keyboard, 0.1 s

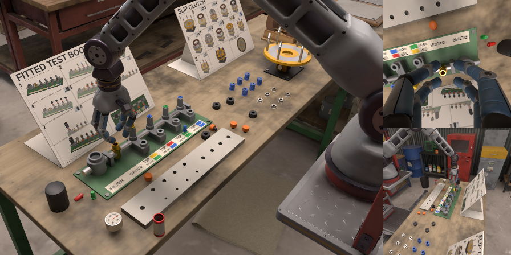R -189 640 805, 1 100 0, -77 0 -64, 23, tips 18 -19 147, 18 20 146, -18 19 147, -18 -19 146. Base. Camera 1576, 2 61 79, 100 -3 0

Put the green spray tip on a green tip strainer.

> a9 f7 s17 e2 x1
